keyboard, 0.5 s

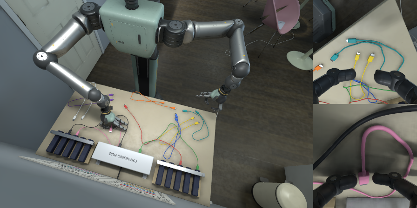R -266 960 304, 5 90 -42, 100 -3 6, 20, tips 0 -20 129, 23 101 130, 0 18 131, -23 98 133. L 387 828 422, -19 97 -14, 59 0 -81, 24, tips 0 22 129, 23 -102 129, 0 -20 130, -23 -102 129. Base. Camera 966, 4 89 46, 100 -5 0

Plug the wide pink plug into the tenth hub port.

R> x20 thumb 0 3 0 middle 0 -6 0 L> x1
